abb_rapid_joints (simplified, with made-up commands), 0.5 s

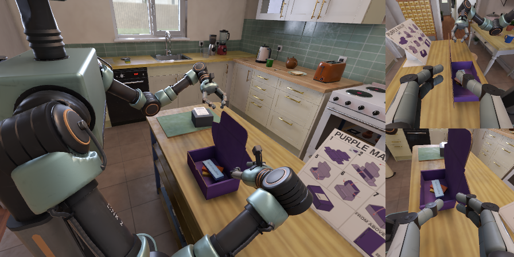R joints 18 28 104 81 -90 30, 526 -179 1050, 22 80 -55, 97 -19 11, 24, tips 0 -21 145, 12 20 147, -12 20 147. L joints 41 17 79 85 -105 22, 584 146 1130, 1 -91 -42, -100 4 -9, 23, tips 0 21 145, 12 -20 147, -12 -20 147. Torso joints 753. Base. Camera 205 -537 1473, 30 80 -52, 94 -34 3
T_ROB_R: MoveAbsJ [18.2,28.4,104.4,81.5,-89.8,29.9], v10, fine, tool0;
T_ROB_R: g_MoveTo 23.5;
T_ROB_R: Set_thumb [0.0,-20.7,145.5];
T_ROB_R: Set_index [11.5,19.8,146.8];
T_ROB_R: Set_middle [-11.5,20.0,146.8];
T_ROB_L: MoveAbsJ [41.4,17.3,79.4,84.9,-105.2,21.8], v10, fine, tool0;
T_ROB_L: g_MoveTo 23.5;
T_ROB_L: Set_thumb [0.0,20.7,145.3];
T_ROB_L: Set_index [11.5,-19.9,146.6];
T_ROB_L: Set_middle [-11.5,-19.8,146.8];
Set_torso [752.5];
Set_base [0.0,0.0,0.0];

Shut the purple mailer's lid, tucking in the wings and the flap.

T_ROB_R: MoveAbsJ [30.0,22.5,94.7,71.8,-98.6,28.0], v150, fine, tool0;
T_ROB_R: g_MoveTo 23.8;
T_ROB_R: Set_thumb [0.0,-21.0,145.5];
T_ROB_R: Set_index [11.5,20.2,146.9];
T_ROB_R: Set_middle [-11.5,19.8,146.9];
T_ROB_L: MoveAbsJ [39.0,17.9,81.5,86.3,-103.8,27.7], v30, fine, tool0;
T_ROB_L: Set_thumb [0.0,21.2,145.7];
T_ROB_L: Set_index [11.5,-19.6,146.9];
T_ROB_L: Set_middle [-11.5,-20.1,147.0];
Set_base [0.0,0.1,0.0];
